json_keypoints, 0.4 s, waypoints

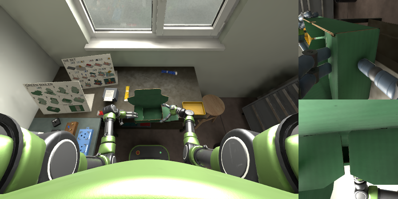R 446 -99 794, -4 91 -41, -100 -4 0, 126, tips 0 -83 140, 12 79 144, -12 81 142. L 407 125 805, 7 -84 -54, 4 54 -84, 35, tips 0 22 145, 12 -31 148, -12 -29 148. Base. Head 0 62. Camera 96 0 1700, 47 0 -88, 0 -100 0
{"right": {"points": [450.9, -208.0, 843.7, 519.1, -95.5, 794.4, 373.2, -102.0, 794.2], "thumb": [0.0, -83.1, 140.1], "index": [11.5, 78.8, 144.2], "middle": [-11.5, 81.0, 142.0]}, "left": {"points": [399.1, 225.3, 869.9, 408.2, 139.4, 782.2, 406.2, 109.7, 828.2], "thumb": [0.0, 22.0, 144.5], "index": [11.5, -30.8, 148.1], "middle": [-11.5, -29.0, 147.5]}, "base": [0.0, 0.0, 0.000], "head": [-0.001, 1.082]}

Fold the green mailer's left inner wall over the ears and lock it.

{"right": {"points": [451.3, -207.4, 843.5, 519.1, -94.7, 794.0, 373.2, -101.6, 794.1], "thumb": [0.0, -79.6, 142.4], "index": [11.5, 73.1, 146.4], "middle": [-11.5, 78.7, 143.2]}, "left": {"points": [398.8, 226.3, 865.3, 407.4, 134.8, 785.9, 406.0, 114.8, 817.6], "thumb": [0.0, 18.9, 144.4], "index": [11.5, -20.0, 145.7], "middle": [-11.5, -18.4, 144.8]}, "base": [0.7, -0.4, 0.001], "head": [0.010, 1.082]}
